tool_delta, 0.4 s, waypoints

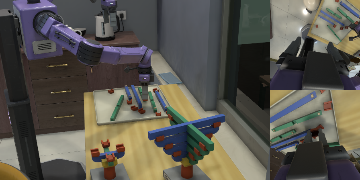R 23 682 1550, 0 100 0, -7 0 -100, 26. L -152 370 1834, 0 100 0, 41 0 -91, 94. Base. Camera 772, -2 39 92, 100 4 0

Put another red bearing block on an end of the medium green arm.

R491403499500500476474 L500500500 B500500500
